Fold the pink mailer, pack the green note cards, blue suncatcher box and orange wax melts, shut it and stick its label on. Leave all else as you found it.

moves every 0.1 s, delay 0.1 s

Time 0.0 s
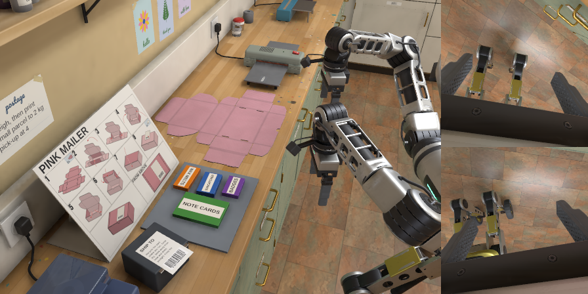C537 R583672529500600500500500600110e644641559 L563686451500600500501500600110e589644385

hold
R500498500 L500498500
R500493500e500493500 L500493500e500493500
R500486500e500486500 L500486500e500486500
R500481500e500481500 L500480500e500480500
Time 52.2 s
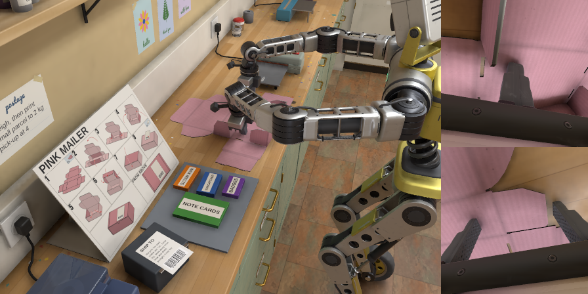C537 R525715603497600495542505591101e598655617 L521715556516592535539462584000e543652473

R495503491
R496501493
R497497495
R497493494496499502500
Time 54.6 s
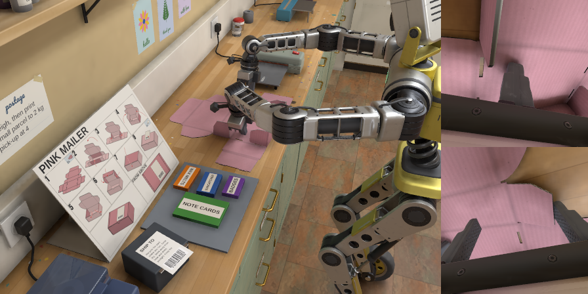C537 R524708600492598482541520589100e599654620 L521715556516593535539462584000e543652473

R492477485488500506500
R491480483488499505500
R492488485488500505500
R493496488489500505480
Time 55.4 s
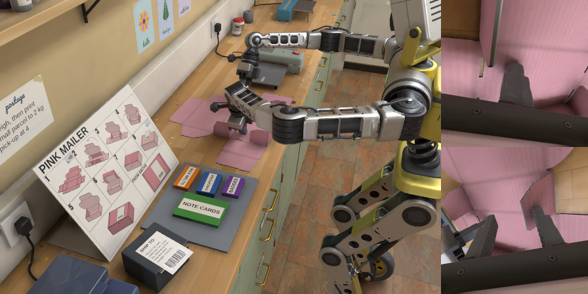C537 R519702590478585453536552578048e603658624 L521715556516593535539462584000e543652473

R495522490
R496519493
R497514497
R498508499
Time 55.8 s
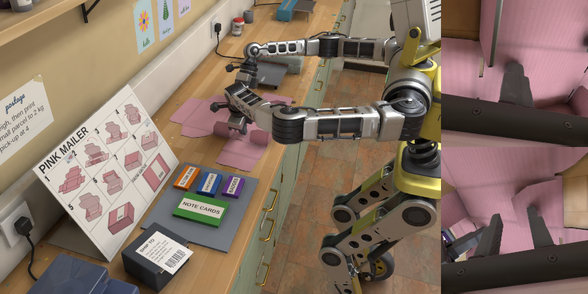C537 R517711586478585452535553577035e601663620 L521715556516593535539462584000e543652473

R499504500
hold
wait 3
R498497502505499497500
R498491505510498495500
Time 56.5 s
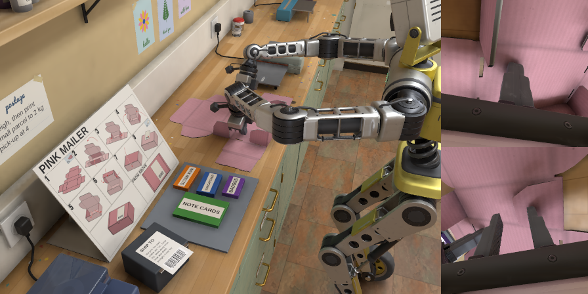C537 R517711586478585453535552578035e601663620 L521715556515593535539462584000e543652473

R501488510514499494500
R505491514516500493500
R506496516517500492500
R507500518517500492500
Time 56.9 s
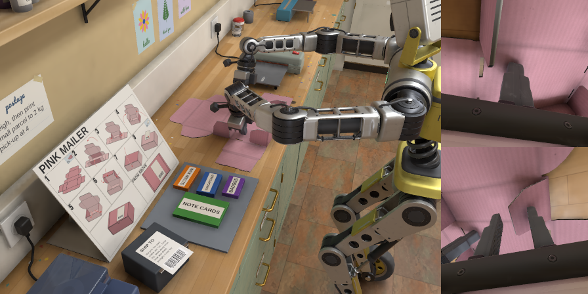C537 R519706591488595472538530587035e597655616 L521715556516593535539462584000e543652473

R507504519516500493500
R506505519515500493495
R503502513511499493500
R500499508507499493500
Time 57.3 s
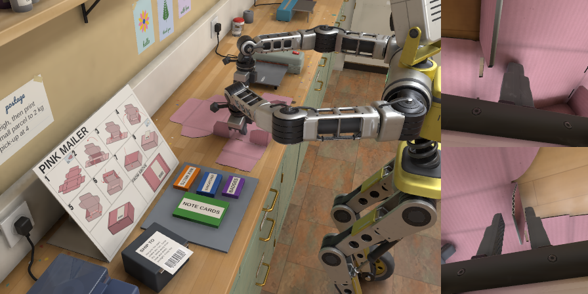C537 R522707599499600496540504592030e593651609 L521715556516593535539462584000e543652473

R499499504
hold
hold
R499501500500500500470
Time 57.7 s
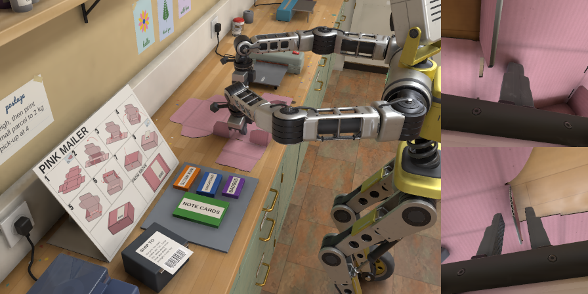C537 R522707600503600499540500592030e592650606 L521715556516593535539462584000e543652473

hold
hold
hold
hold
hold
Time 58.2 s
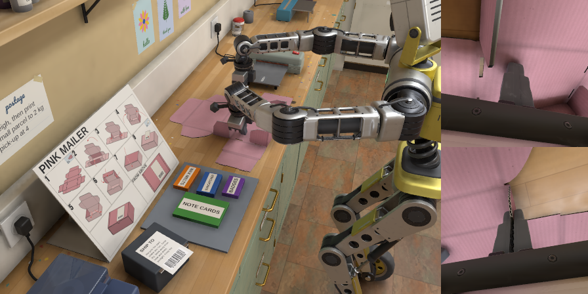C537 R522707600503600499540500592002e592650606 L521715556516593535539462584000e543652473

L500507499
L500497498497500501500
R499500500500500501500 L498487496495500502500
R501499500502500505500 L497478495495499502500
R503498499505500510500 L498474495495499502510
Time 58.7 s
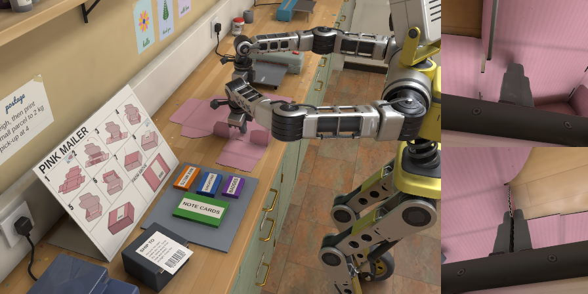C537 R521707599502600499540500592002e592650606 L520711555514594530540467586000e543650473

R505497499506500513500 L498474495494499502507
R505497499506500514500 L497475494493500501500
R505497498506500515500 L497478492492500500503
R505498497506500515500e515492521 L498482491491500500517
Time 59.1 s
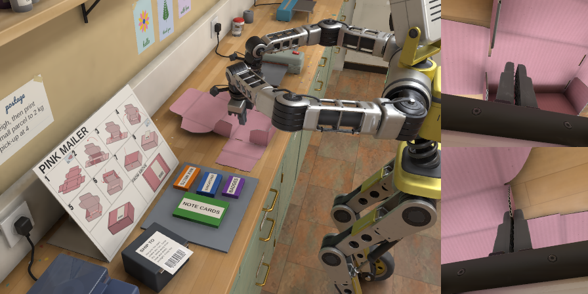C537 R523705599483598508540499592002e599648619 L519700552511597522539476589004e543643474

R506498497506500514500 L498487491490500499500
R506499497506500514500 L498491492490501498509
R505499498506499515500 L499493492490501498500
R505499498506499515500 L499494491490501498510
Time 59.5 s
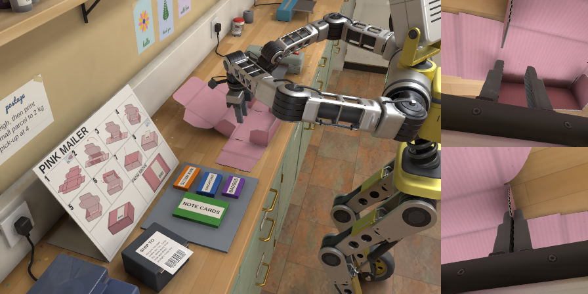C537 R526704598462591517541500591002e605645627 L518695548513599507540488591030e544639479

R506500498507500514500 L498495491491501498500
R506500497507500514500 L498495492491500498500
R506501497507500514500 L499497495494500499500
R506501498506500514500
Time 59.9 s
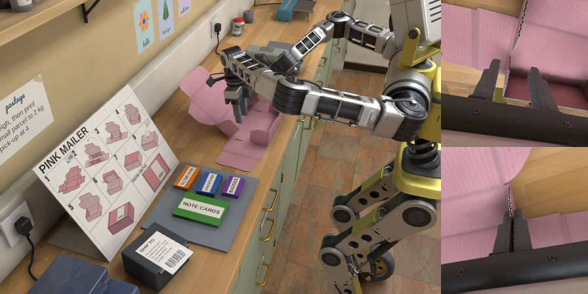C537 R528704596444579525540500592002e609645632 L518693545516599494540499592040e545637485

R504501499504500510500 L494507502499500500500
L486515506
L482521508
L482522508
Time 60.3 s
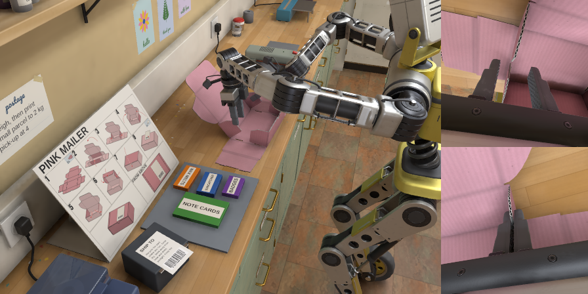C537 R530704596436571528540500592002e611647633 L513698547516598493540500592040e545640491

L487524505
L492526503
L496519501
L499508501
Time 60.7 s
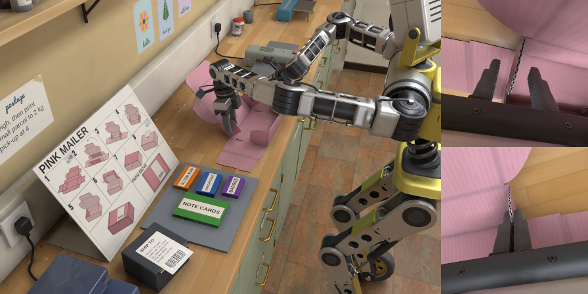C537 R530704596436571528540500592002e611647633 L509707548516598493540500592040e546646496

hold
L500500500500500500490
hold
hold
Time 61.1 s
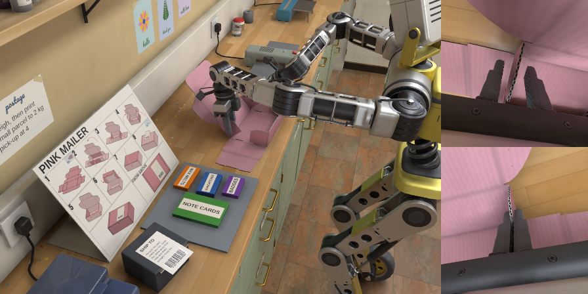C537 R530704596436571528540500592002e611647633 L509708548516598493540500592030e546647497

L500500500500500500470
hold
hold
hold
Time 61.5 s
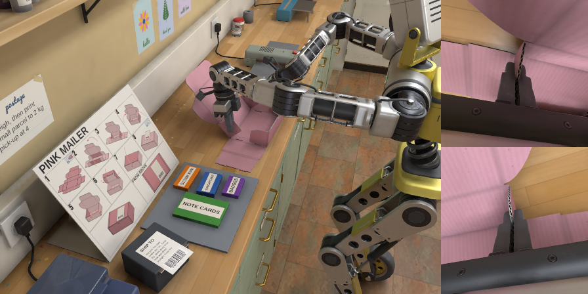C537 R530704596436571528540500592002e611647633 L509708548516598493540500592002e546647497

hold
L500500501
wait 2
R499501500501500500523
hold
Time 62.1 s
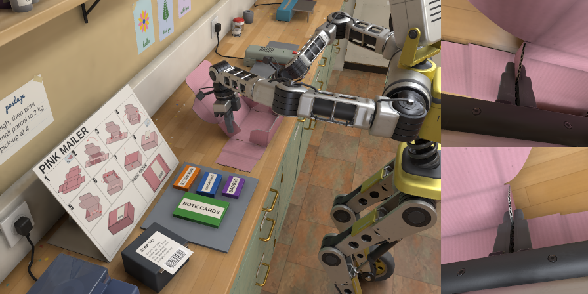C537 R530704596436571528540500592002e611647633 L509708548516598492540500592002e546647497

hold
R500500500500500501500
R503497499
R511488495
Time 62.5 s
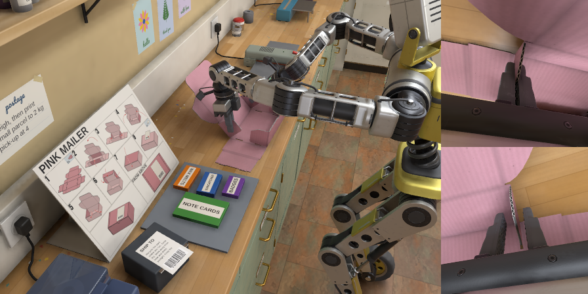C537 R530704596435571529540500592025e611647633 L509708548517598492540500592002e546647497

R518480492
R521477491
R521479500498500496500 L500500500502500504500
R521484519492499485500 L501501499504500511500
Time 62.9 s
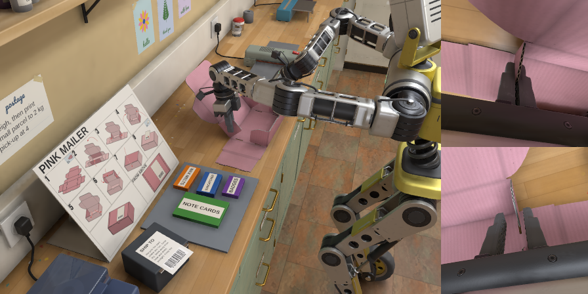C537 R538696593435571528540500592025e613643635 L509708548516598493540500592002e546647497

R523487535486499477491 L503501498507500516500
R524487542483498474500 L504502497508500518500
R525488543482498474483 L505503497508500518500
R526493542481497476500 L505503498508500519500e501486470
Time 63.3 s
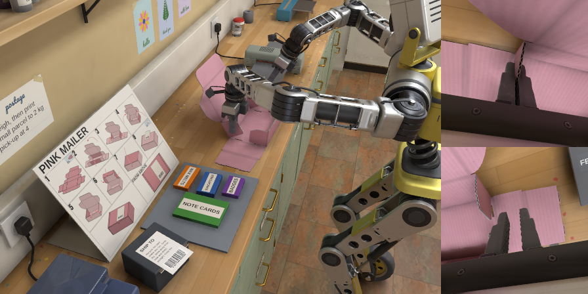C537 R548690607462592511539505592006e626638643 L511708547493600503540500592002e544642483

R528501541480497479494 L505503498508501519500e502488474
R529512539480497485500 L505504498508501518500
R526516532483498491500 L505504498507500518500
R515511518490499496500 L504504499507500519500
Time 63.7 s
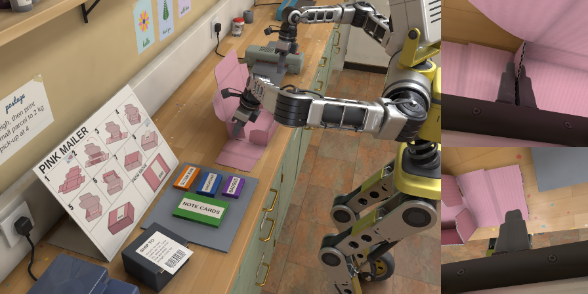C537 R560692625488597481539522590000e636642648 L513709546466593515540500592002e544638471

R504503505 L504506498507500518500
L503507497507500518500
L502507499506500515500
L502506499503500508500
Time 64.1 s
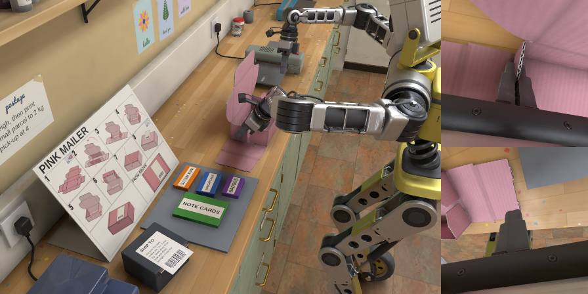C537 R562693627489596476538526588000e639644649 L515710546443578525540500592003e545640466

L501507499501500503500
L499505499498500496500
L499504499497500491500
L499505499500500491500
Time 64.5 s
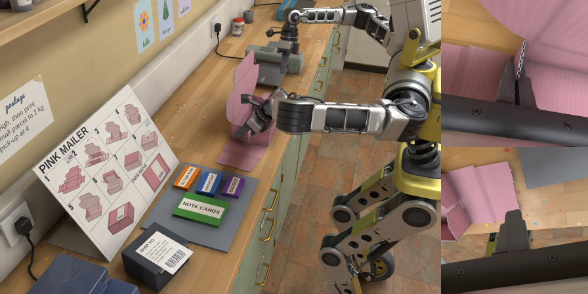C537 R562693627489597476538526589000e639644649 L515710546444579525541499591002e545640465

L500505498504500494500
L500506498507500495500
L500506498507499495500
L500506498506499495500
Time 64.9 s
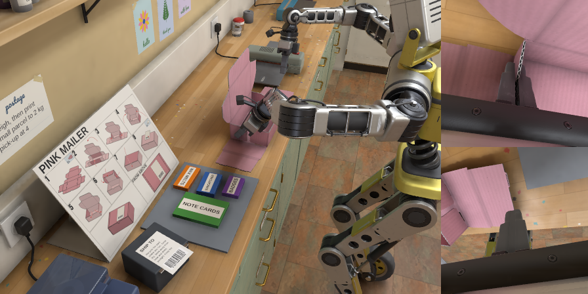C537 R562693627489597476538526589000e639644649 L514710546449580532541490591002e545640462

L500506498505500495500
hold
hold
hold
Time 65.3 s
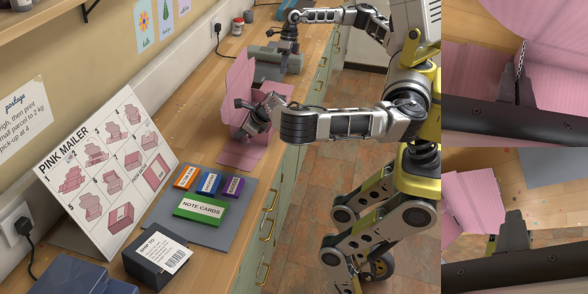C537 R562693627489597476538526589000e639644649 L514710545451579537540483590002e546642457

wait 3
R501500500
hold
hold
R499501500
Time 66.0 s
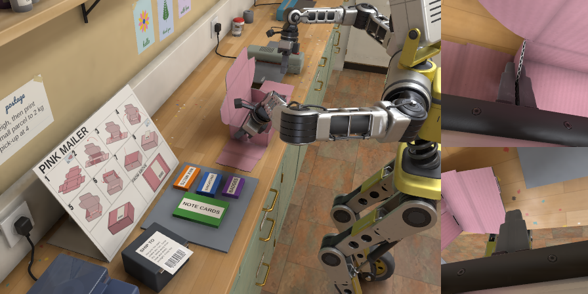C537 R562693627489597476539526589000e640644649 L514710545451579537540483590002e546642457

hold
R498516497497500501500
R496536493493500503500
R494545488488500505500
R492541483485500507500e503520501
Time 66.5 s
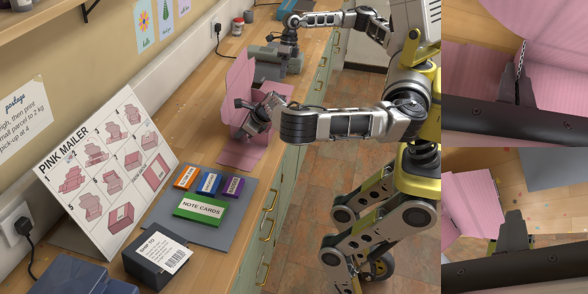C537 R562700626488595472538531587000e640648650 L514710545451579537540483590002e546642457

R491530481485501507500e502517500
R491519481487501506500
R493505484491500504500 L501506500497500499500
R495491489495500502510 L501506501493500501500
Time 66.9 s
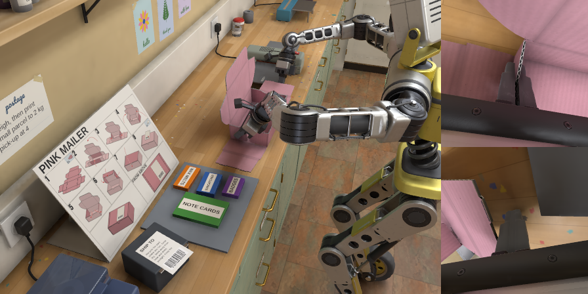C537 R558714618479586453534552578000e641656650 L514710545451579537540483590002e546642457

R496482492 L501506501491500502500
R497478493500500500515 L501506501490500502500
R496478491500500500500 L501506501491500501500
R493478487498500501515 L501506500493500500500
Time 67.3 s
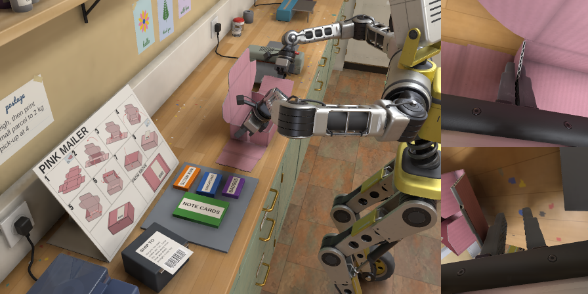C537 R557708614478583449534556576025e640655650 L514710546448580529540494591002e545640463

R491480481 L500506500495500500500
R489481476 L500506499
R487484472
R485487467
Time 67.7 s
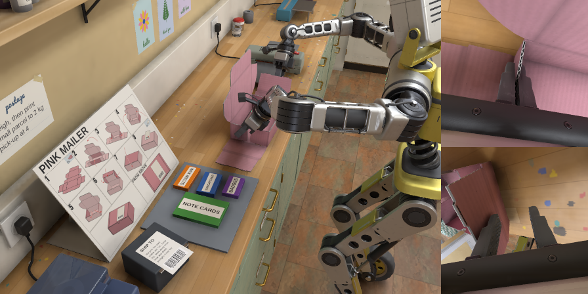C537 R553699606477582448533557575040e637652649 L514710546446581524540499592002e545639466

R484493465e478494491
R485500467500500500504e478495490
R488507474501500500500
R490511479503500499508
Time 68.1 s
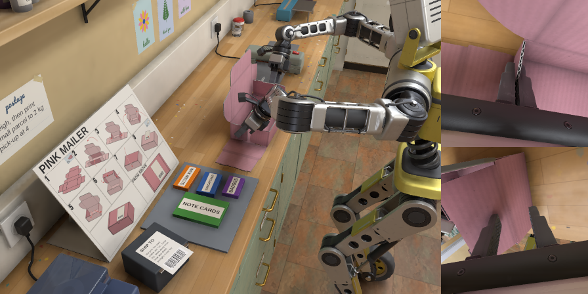C537 R547696592477582448533557575043e628650645 L514710546446581524540499592002e545639466

R491512485508501500500
R491511491515502502500
R492511496521503503500
R493513499523504503500
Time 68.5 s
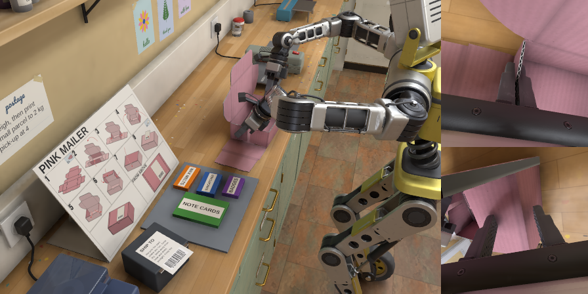C537 R543700586476588459534547581051e621648641 L514710546446581524540500592002e545639466

R494513502523504505500
R495513504522504506497 L500506499499500498500
R495513505520504506500
R495514506518503507492
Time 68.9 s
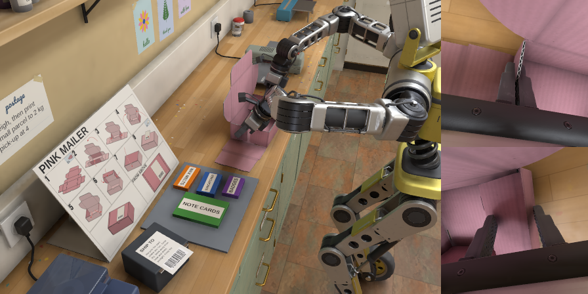C537 R541705586467594495537518591048e612640634 L514710546446580524540500592002e545639466

R496513507517503508500
R497512506516503510494
R497509505512502511500e493496492
R499506505508501510493e498499498
